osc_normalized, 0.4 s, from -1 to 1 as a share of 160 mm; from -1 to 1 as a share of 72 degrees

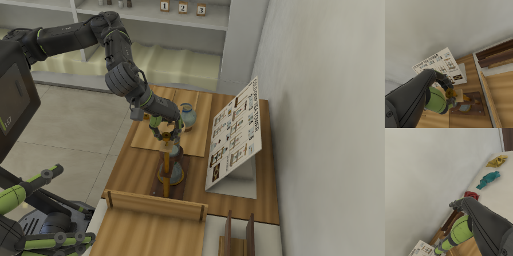R 442 -417 1306, 70 65 -29, 57 -75 -33, 96, tips 15 -12 123, 21 106 124, 4 106 125, -13 107 122, -28 104 102. L 545 -47 1099, -2 2 -100, -95 -30 2, 19, tips 17 -32 123, 24 -65 125, 7 -66 125, -10 -43 56, -22 -42 51. Base. Camera 607 -656 1699, 2 73 -68, 100 4 7

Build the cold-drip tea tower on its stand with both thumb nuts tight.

[0.000, 0.000, 0.000, 0.000, 0.000, 0.000, -1.00, 0.000, 0.000, 0.000, 0.000, 0.000, 0.000, 0.000, 0.000, 0.000, 0.000, 0.000, 0.000, 0.000, 0.000, 0.000, 0.012, 0.002, -0.054, 0.000, 0.000, 0.000, 0.92, 0.000, 0.000, 0.000, 0.000, 0.000, 0.000, 0.000, 0.000, 0.000, 0.000, 0.000, 0.000, 0.000, 0.000, 0.000, 0.000, 0.000, 0.000]
